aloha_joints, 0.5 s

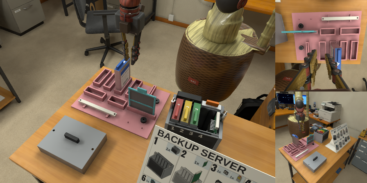R joints 20 2 30 101 1 47 -37, 500 -169 245, 1 1 -100, 27 -96 -1, 22. Torso joints 251. Camera 991 269 737, -54 -43 -72, -64 77 2
[0.357, 0.037, 0.522, 1.754, 0.023, 0.825, -0.641, 0.16, 0.251]

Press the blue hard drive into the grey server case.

[0.476, 0.110, 0.534, 1.700, 0.008, 0.795, -0.728, 0.16, 0.251]
